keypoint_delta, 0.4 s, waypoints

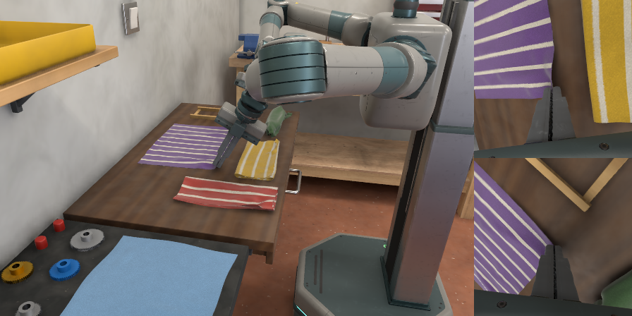R 12 496 1267, -36 88 -30, 87 44 23, 1. L -49 498 976, -44 88 16, 87 46 -17, 2. Base. Camera 1333, 0 45 89, 100 -1 0

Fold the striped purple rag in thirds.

R516501496504502502496498500 L511498496505502499512507497 B500500500
